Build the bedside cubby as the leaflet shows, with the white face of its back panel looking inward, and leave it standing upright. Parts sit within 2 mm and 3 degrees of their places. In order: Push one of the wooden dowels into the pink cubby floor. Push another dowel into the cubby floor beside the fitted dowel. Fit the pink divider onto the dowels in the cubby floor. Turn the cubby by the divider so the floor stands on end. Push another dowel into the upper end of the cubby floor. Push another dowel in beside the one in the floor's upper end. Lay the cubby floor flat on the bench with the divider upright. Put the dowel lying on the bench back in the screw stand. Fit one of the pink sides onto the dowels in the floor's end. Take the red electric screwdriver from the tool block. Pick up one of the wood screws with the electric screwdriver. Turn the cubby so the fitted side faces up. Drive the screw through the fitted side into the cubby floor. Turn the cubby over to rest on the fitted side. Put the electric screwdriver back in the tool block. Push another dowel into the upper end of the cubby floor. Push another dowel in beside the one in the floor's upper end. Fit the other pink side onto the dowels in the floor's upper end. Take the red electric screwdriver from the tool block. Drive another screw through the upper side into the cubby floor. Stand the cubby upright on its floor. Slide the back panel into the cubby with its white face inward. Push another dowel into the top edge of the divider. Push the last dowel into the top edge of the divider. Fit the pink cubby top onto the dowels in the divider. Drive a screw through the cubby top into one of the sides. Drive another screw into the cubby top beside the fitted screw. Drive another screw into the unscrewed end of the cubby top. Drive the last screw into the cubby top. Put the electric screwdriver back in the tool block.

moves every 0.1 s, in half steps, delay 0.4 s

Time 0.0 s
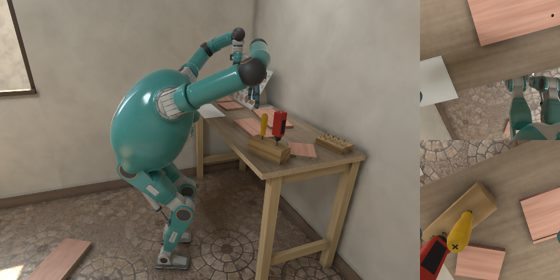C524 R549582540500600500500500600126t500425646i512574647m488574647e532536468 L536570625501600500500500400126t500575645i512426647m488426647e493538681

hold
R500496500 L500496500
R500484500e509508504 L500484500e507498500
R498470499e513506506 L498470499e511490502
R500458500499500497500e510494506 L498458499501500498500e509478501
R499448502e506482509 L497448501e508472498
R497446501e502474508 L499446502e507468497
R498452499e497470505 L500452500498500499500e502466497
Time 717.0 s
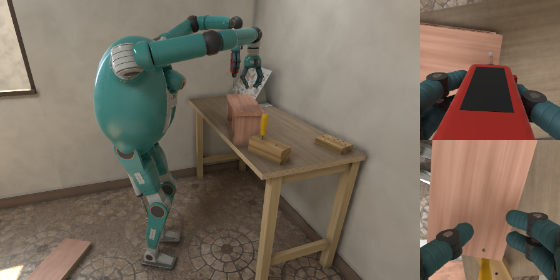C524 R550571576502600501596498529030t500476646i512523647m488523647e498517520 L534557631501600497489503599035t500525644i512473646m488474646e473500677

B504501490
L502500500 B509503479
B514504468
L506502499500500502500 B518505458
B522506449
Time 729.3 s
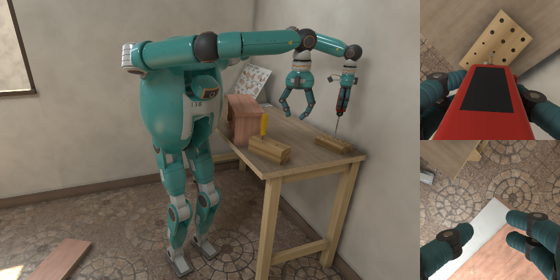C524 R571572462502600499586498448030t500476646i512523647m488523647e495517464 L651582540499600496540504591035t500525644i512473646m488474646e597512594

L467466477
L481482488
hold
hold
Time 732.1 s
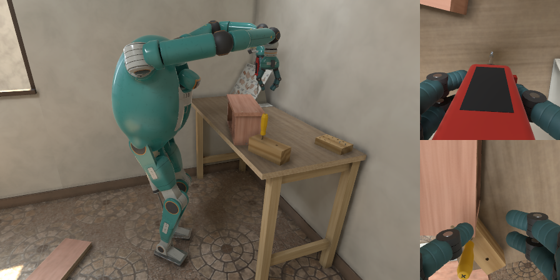C524 R567572570502600501598498517030t500476646i512523647m488523647e509517521 L570565662501600497476504597035t500525644i512473646m488474646e500507685

hold
hold
hold
hold
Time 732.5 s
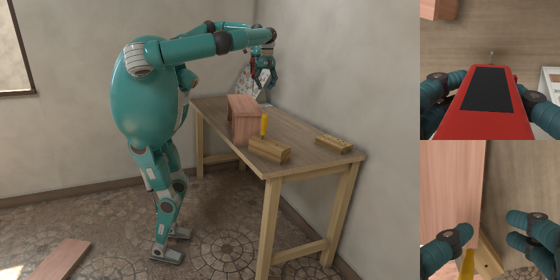C524 R567572571502600501598498518030t500476646i512523647m488523647e508517522 L569565663501600497475503597035t500525644i512473646m488474646e496507686

hold
L488480478500504500500
L475460454500508500500
L465446436502512500500
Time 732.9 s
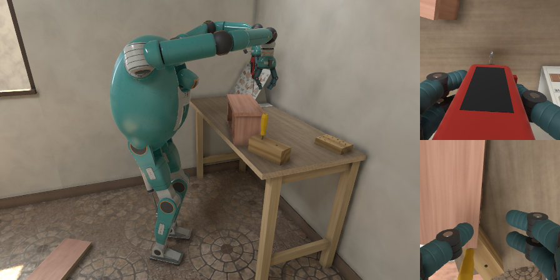C524 R566572571502600501598498518030t500476646i512523647m488523647e508517522 L569565664501600497475503597035t500525644i512473646m488474646e496507686

L459442428502514502500
L459444425502514502500
L461452426500514500500
L464466432498514500500
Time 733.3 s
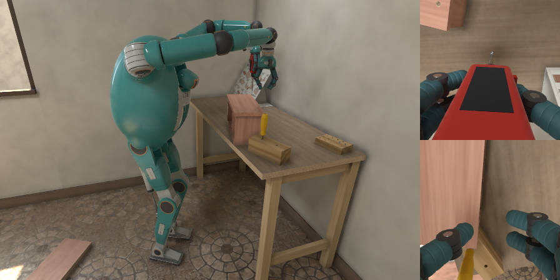C524 R566572571502600501598498518030t500476646i512523647m488523647e508517522 L563557653501600498482502598035t500525644i512473646m488474646e495504686

L468478439498512500500
L474488452498508500500
L481496465496506501500
L490498480
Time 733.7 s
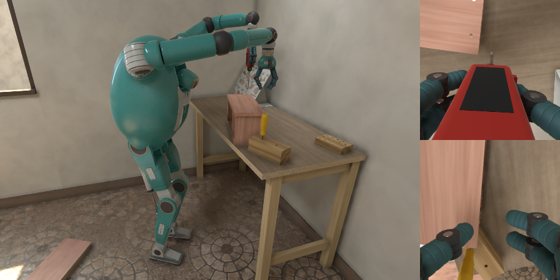C524 R566572571502600501598498518030t500476646i512523647m488523647e508517522 L555548638501600498492502600035t500525644i512473646m488474646e495501685

hold
hold
hold
hold
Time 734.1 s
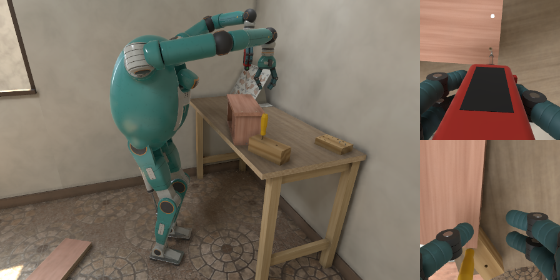C524 R566572571502600501598498518030t500476646i512523647m488523647e508517522 L551547631501600497496503600035t500525644i512473646m488474646e496500683

hold
hold
L502498502
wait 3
L498514498e498498500
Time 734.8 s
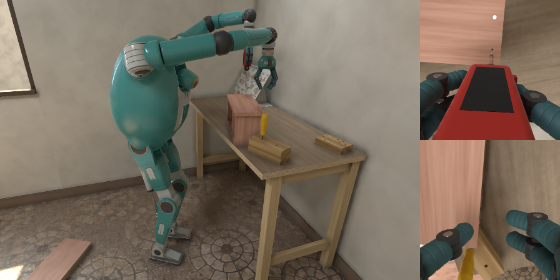C524 R566572571502600501598498518030t500476646i512523647m488523647e508517522 L552547631501600496496504600035t500525644i512473646m488474646e497500683

L496528499e496500503
L498520500
hold
hold
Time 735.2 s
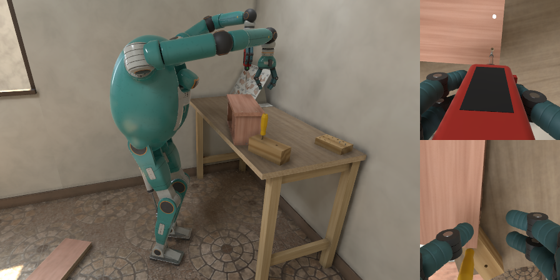C524 R567572571502600501598498518030t500476646i512523647m488523647e508517522 L552549631500600496496504600035t500525644i512473646m488474646e496500683

hold
hold
hold
L500498502
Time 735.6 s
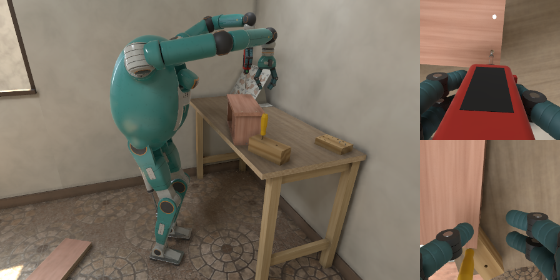C524 R566572571502600501598498518030t500476646i512523647m488523647e508517522 L551551631501600496496504600035t500525644i512473646m488474646e496501684

hold
L498502502
L498508502
L500510500
L500508500
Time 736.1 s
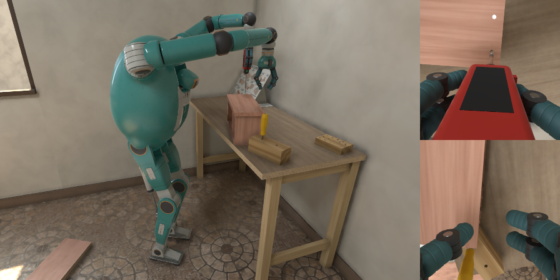C524 R567572571502600501598498518030t500476646i512523647m488523647e508517522 L551551631501600496496504600035t500525644i512473646m488474646e496501684

L500508500
L500510500
L500510500
L500510500
